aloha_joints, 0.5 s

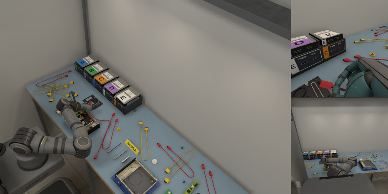R joints 49 99 82 131 24 -94 -23, 500 128 58, 59 43 -68, 52 -85 -9, 0, tips 15 29 91, 17 40 91, 5 37 53. Torso joints 567. Base. Camera -21 -753 1203, 54 45 -72, 71 -69 10
[0.859, 1.734, 1.434, 2.290, 0.428, -1.637, -0.394, 0.00, 0.015, 0.029, 0.091, 0.017, 0.040, 0.091, 0.005, 0.037, 0.053, 0.567, 0.000, 0.000, 0.000]

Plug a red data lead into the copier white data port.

[0.486, 1.593, 1.394, 1.736, 0.715, -1.775, -0.373, 0.00, 0.015, 0.037, 0.087, 0.018, 0.032, 0.085, 0.005, 0.037, 0.053, 0.567, 0.000, 0.000, 0.000]
